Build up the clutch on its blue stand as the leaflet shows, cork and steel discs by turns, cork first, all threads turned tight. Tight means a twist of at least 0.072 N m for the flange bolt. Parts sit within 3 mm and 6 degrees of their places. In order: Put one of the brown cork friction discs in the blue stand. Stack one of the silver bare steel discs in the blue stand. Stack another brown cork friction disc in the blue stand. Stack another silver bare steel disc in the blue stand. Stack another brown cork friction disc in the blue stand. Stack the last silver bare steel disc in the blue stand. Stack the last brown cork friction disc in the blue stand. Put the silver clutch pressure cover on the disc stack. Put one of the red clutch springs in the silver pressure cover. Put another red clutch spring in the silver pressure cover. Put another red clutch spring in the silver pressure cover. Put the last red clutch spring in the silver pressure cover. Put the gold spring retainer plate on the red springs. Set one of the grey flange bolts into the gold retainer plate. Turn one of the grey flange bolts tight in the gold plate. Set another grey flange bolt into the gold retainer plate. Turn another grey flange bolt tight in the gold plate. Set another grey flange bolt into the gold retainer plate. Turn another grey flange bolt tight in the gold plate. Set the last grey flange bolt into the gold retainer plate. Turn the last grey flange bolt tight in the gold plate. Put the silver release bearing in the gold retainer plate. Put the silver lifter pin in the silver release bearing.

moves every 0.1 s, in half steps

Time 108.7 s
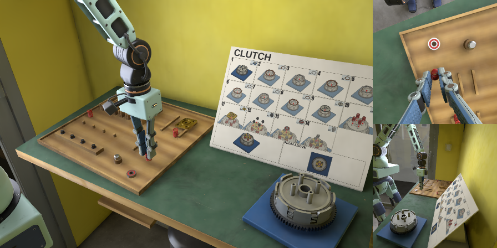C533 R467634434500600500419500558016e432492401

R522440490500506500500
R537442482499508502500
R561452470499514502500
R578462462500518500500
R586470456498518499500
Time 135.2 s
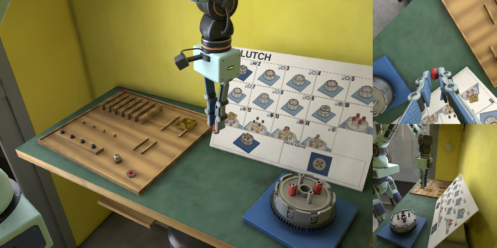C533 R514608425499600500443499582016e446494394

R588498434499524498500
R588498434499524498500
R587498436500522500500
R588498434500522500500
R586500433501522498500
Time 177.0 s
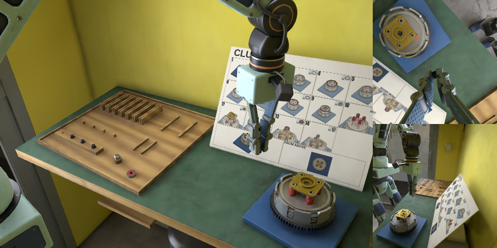C533 R538610400498600500411498454009e463497378

R594498450e553546488
R594500450e554550487
R586508456e553554482
R574514461501500498500e549556483
R557520469e539550486
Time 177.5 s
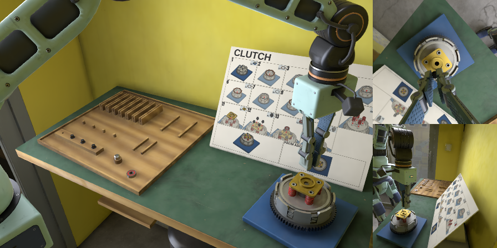C533 R561611388498600500411499454009e479513373

R539524480e528538491
R522522490
R510516495
R503508497
hold
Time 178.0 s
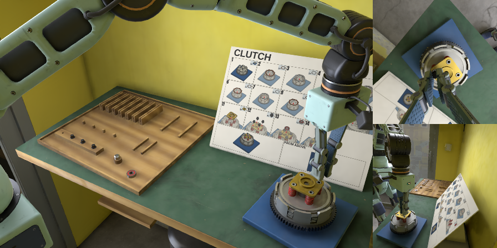C533 R566616385499600500411499454009e483519372

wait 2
R501500502
R501502502
R499504502
R500504500
R500504500
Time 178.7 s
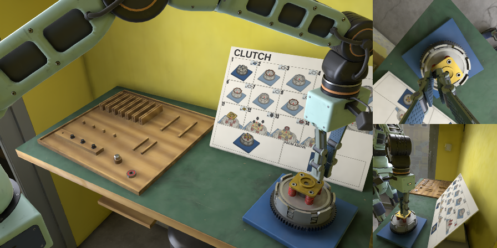C533 R566616386499600500411499454009e484519372

hold
hold
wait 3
R499504498
R499508498
R500510500
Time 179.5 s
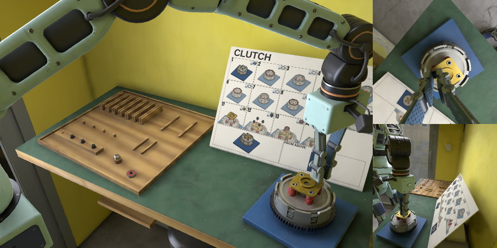C533 R566618385499600500411499454009e484520372

R499510502
R500510500
R500510500
R500500500
hold
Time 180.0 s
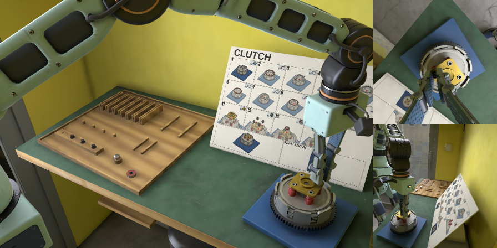C533 R566619386499600500411499454009e484520372

hold
hold
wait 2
R500500500500544500500
R500500500500590500500
R500500500500608500500
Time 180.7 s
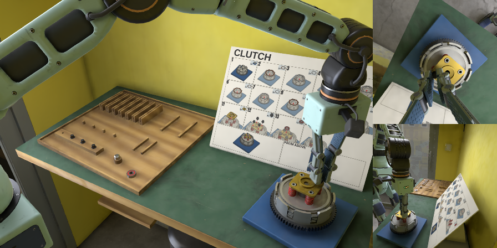C533 R566619386499600500401499485009e484520374

R500500500500608500500
R499500502500608500500
R499500502498610499500
R499500502498608499500
R500500500500608500500
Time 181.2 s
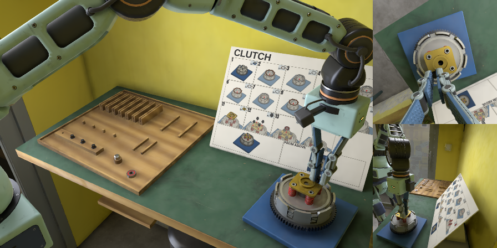C533 R565619386499600500436500577009e483522379

R500500500500608500500e497512526
R502500501498610499500
R501500502498608499500
R502500501498608499500
R502500501500608500500
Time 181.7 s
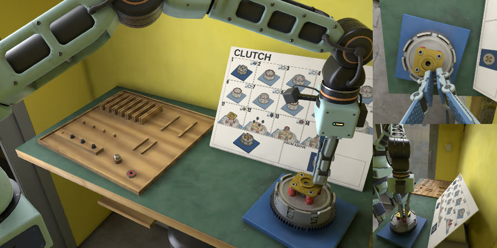C533 R565619386499600500534500594009e482525385

R502500501499608498500
R502500501498608499500
R502500501500608500500
R502500501500610500500
R500500500499608498500e495512524
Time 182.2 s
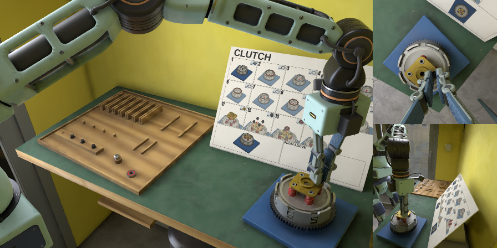C533 R566619386499600501598501520009e481528389

R500500500498610499500
R500500500498610499500
R500500500498608499500
R500500500498600499500
R500500500498562499500
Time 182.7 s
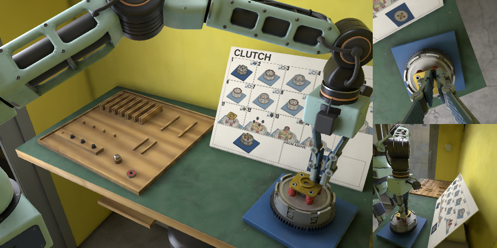C533 R566619386499600500569501428009e480531393

hold
R500500500500504500500
hold
hold
R500500500500500500510
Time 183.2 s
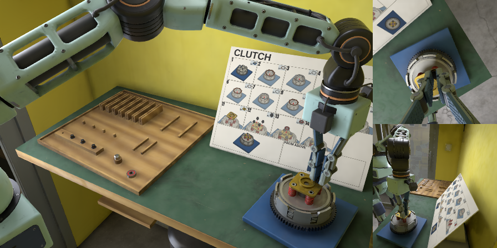C533 R566619386499600500561500421009e480531394

R500500500500500500509
hold
hold
R500500500500492500500
R500500500500456500500
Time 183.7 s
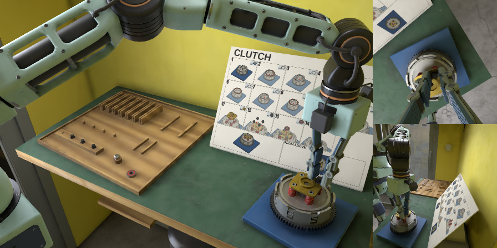C533 R566619386499600500563500422018e480531394

R500500500500416500500e502494494
R501500498502398501500
R500500500502394501500
R500500500500394500500
R500500500500394500500
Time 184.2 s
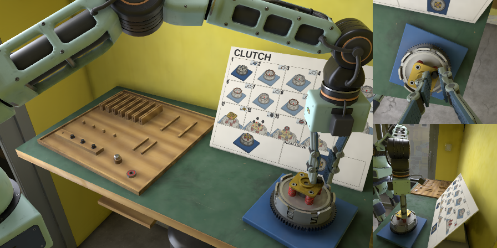C533 R566619386499600500600501502018e481528390

R500500500500394500500
R500500500500394500500e501490488
R500500500500394500500
R500500500500392500500
R500500500502394501500
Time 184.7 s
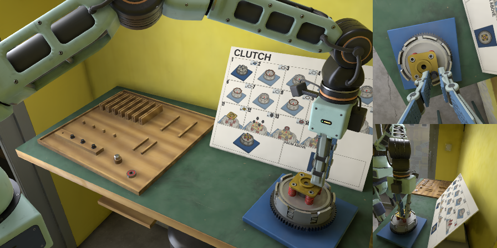C533 R566619386500600500551500586018e481525386

R501500498502394501500
R500500500500394500500e504494487
R500500500500396500500
R500500500500396500500
R501498498500396500500
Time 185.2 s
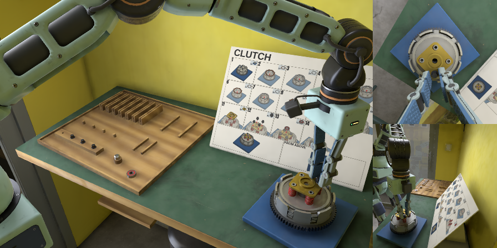C533 R566619386500600500455500590018e482523381

R500500500500394500500
R500500500500394500500
R500500500500394500500
R500500500500394500500
R500500500500394500500e506498485
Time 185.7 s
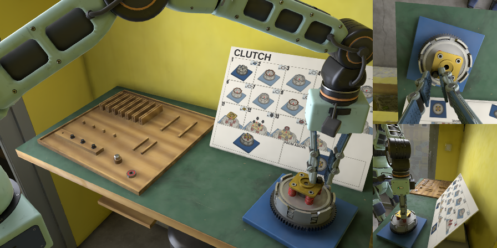C533 R566619386500600500400500509018e483521375

R500500500500396500500
R500500500500394500500
R500500500502394501500
R500500500500396500500
R500500500500402500500
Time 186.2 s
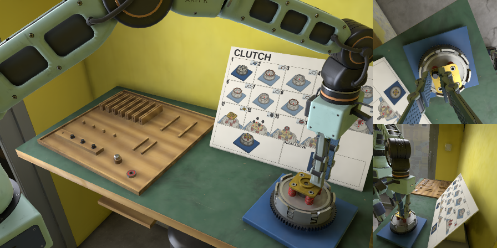C533 R566619386500600500438500421018e485520369

R499500502500438500500
R501500498500478500500
hold
hold
R499500502500502500489
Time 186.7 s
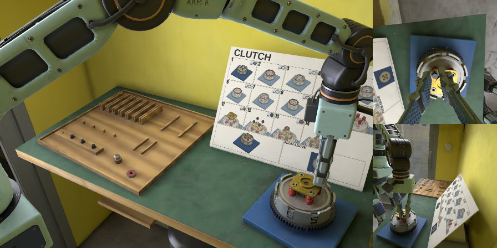C533 R566619386500600500463500407018e485520368

hold
hold
hold
R500500500500506500500
R500500500500544500497
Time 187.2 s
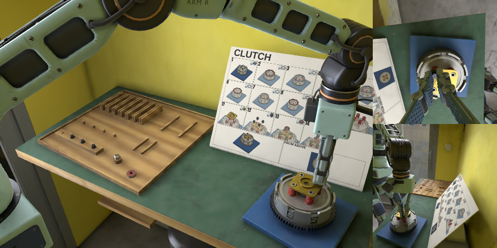C533 R566619386500600500461500408009e485520368

R500500500500586500497
R500500500500604500497
R500500500500606500500e496504528
R502500501500606500500
R501500502498606499500
